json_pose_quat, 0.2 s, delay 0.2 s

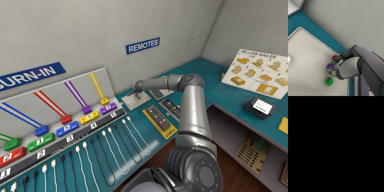R 588 -315 26, 0 0 -100, 95 -30 0, 2, tips 13 29 104, 14 50 105, 5 37 60, -8 34 54. Base. Head -36 47. Camera 116 -49 591, 55 -40 -73, -59 -81 0
{"arm": {"position": [0.588, -0.315, 0.026], "rotation": [0.001, 0.806, 0.592, 0.000], "gripper": 0.002, "thumb": [0.013, 0.029, 0.104], "index": [0.014, 0.050, 0.105], "middle": [0.005, 0.037, 0.060], "ring": [-0.008, 0.034, 0.054]}, "base": [0.000, 0.000, 0.000], "head": [-0.630, 0.817]}

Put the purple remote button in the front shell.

{"arm": {"position": [0.521, -0.353, 0.070], "gripper": 0.000, "thumb": [0.014, 0.033, 0.104], "index": [0.014, 0.046, 0.104], "middle": [0.005, 0.037, 0.058], "ring": [-0.008, 0.035, 0.051]}}
